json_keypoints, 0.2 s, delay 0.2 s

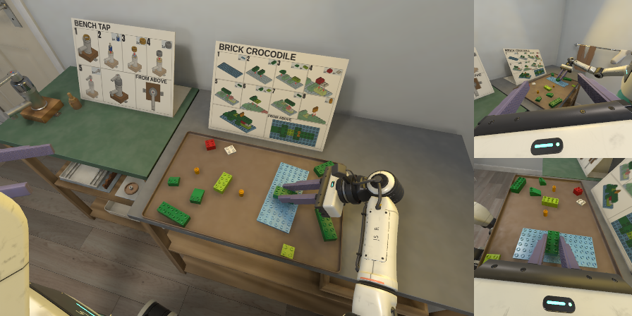R 587 -140 46, -3 77 -64, 100 4 -1, 30. L 288 335 264, 66 -75 -7, -71 -65 29, 128. Base. Camera 206 -178 692, 54 27 -80, 44 -90 -1
{"right": {"points": [590.9, -232.3, 122.7, 561.8, -141.1, 46.1, 612.2, -139.3, 45.7]}, "left": {"points": [209.5, 425.6, 272.7, 235.8, 287.7, 285.5, 340.7, 383.2, 243.2]}, "base": [0.0, 0.0, 0.000]}

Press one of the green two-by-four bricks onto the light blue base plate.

{"right": {"points": [590.5, -229.9, 119.1, 566.3, -138.6, 42.4, 607.2, -137.2, 42.0]}, "base": [-0.1, 0.0, 0.000]}
